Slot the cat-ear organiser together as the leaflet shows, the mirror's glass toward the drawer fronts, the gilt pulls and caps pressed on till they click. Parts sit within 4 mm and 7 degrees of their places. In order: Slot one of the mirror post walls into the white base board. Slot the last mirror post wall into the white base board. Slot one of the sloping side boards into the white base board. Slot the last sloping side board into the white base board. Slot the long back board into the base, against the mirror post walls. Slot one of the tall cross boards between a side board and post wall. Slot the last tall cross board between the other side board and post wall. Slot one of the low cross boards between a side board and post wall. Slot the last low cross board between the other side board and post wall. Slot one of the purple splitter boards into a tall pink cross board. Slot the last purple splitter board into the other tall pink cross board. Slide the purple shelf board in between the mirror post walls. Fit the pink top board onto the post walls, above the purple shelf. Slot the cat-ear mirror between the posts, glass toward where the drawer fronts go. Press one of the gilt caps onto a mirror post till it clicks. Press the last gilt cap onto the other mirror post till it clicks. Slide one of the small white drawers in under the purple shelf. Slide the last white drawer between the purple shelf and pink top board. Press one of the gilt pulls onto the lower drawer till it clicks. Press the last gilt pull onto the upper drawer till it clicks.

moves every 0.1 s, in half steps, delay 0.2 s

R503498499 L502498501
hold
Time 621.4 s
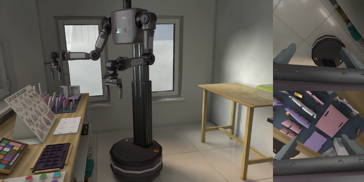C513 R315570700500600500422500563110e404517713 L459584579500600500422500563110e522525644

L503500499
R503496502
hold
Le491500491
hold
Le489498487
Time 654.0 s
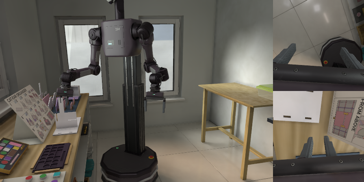C513 R359603599477597495406476475026e406546685 L526606560494599484406500534110e526540650

R449486548492562509500
R448488547493562507500
R449488548491560506500
R449488548491560506500
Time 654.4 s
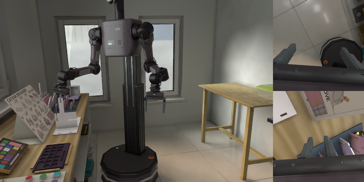C513 R348600609470595501407471522026e404545690 L526606560494599484406500534110e526540650

R449486548491562506500
R449486548490562508500
R451488549492562509500
R451488549493562507500
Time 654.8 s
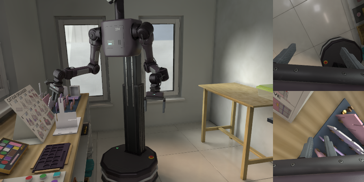C513 R336597619469595509429471564026e402545691 L526606560494599484406500534110e526540650

R452486547491562506500
R452486547491560506500
R452486547493560507500
R452488547492562509500
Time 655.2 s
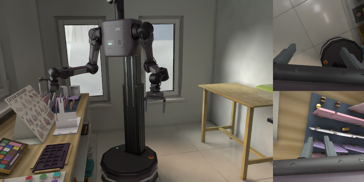C513 R325595630470594517469473591026e399544689 L526606560494599484406500534110e526540650

R455488547490562508500
R454488549491562506500
R453486546491562506500
R453486546492562509500
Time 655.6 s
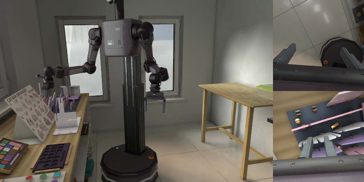C513 R314593640475594524515480597026e393543686 L526606560494599484406500534110e526540650

R455488547493562507500
R456488545491560506500
R454486544490560508500
R454486544492562509500
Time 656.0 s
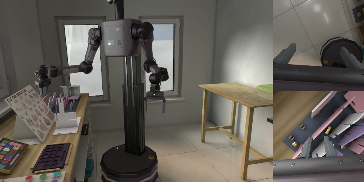C513 R304590650483595528559487580026e386541682 L526606560494599484406500534110e526540650

R454486544491562506500
R457488544491560506500
R463494538493552507500
R467502531494544506500
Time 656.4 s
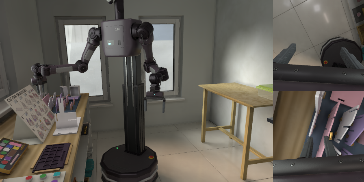C513 R294588659490596527587495549026e380538677 L526606560494599484406500534110e526540650

R481518518495526504500
R496530507499510502500
R503526502
R503514499
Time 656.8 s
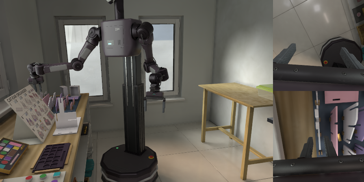C513 R287591665496597525598500518026e373534671 L526606560494599484406500534110e526540650

hold
hold
R502498501
hold
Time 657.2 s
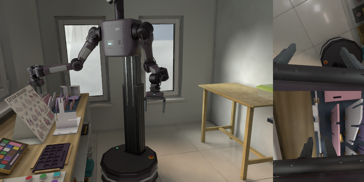C513 R287594665496597525598500518026e373534670 L526606560494599484406500534110e526540650

R503500499
R506510499
R507520500502502501500
R506526502
R504528501
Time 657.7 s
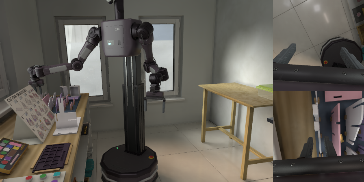C513 R287596665496597525598500518026e374534669 L526606560494599484406500534110e526540650

R503528499
R501524498
R502512501
R503502502
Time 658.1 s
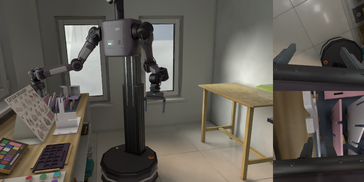C513 R287603665496597526599500517026e374534666 L526606560494599484406500534110e526540650

hold
R502498501499500502474
hold
hold
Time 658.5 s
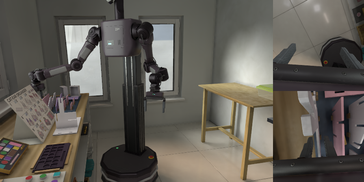C513 R287604665496597526599500517026e374534666 L526606560494599484406500534110e526540650

R503496499
hold
hold
hold
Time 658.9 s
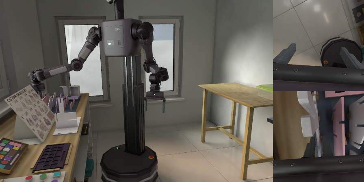C513 R287604665495597525599500517005e374534666 L526606560494599484406500534110e526540650

hold
R503494502
R503480502
R502464501
R502454501
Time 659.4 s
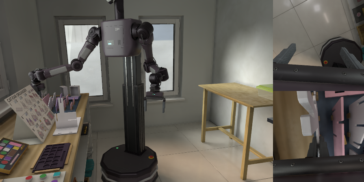C513 R288602665495597525599500517004e374534667 L526606560494599484406500534110e526540650

R503452499
R504468501
hold
R502498501
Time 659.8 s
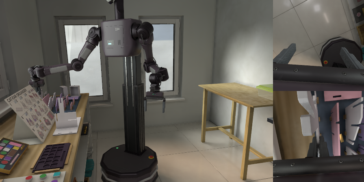C513 R287594665495597525599501517004e374534670 L526606560494599484406500534110e526540650

hold
R502494501
R504480501
R504464501
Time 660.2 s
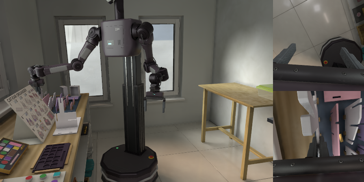C513 R287594665495597525599500517004e374534670 L526606560495599484406500534110e526540650

R503444502
R503428502
R502422501
R502426501
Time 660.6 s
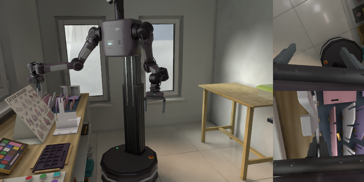C513 R288582665495597525599501517004e372533676 L526606560494599484406500534110e526540650

R502440501
R503458502
R503476499
R503490499
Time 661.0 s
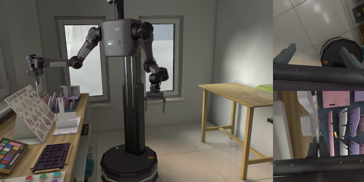C513 R288570665495597525599500517004e369530681 L526606560494599484406500534110e526540650

hold
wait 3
R504496501
hold
hold
